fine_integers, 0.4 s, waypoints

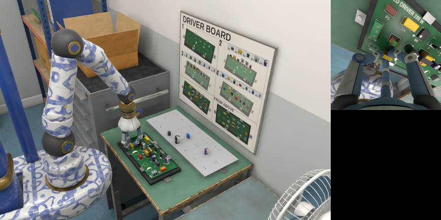R 341 109 33, -1 0 -100, 17 -98 0, 12, tips 0 -15 146, 12 7 146, -12 7 147. Base. Camera 92 -901 879, 32 77 -55, 92 -38 -1
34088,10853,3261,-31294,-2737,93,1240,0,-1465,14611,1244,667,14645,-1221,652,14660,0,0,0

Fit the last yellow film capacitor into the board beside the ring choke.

34091,10861,3139,-31295,-2743,94,1845,0,-1823,14626,1519,844,14661,-1513,816,14690,0,9,0
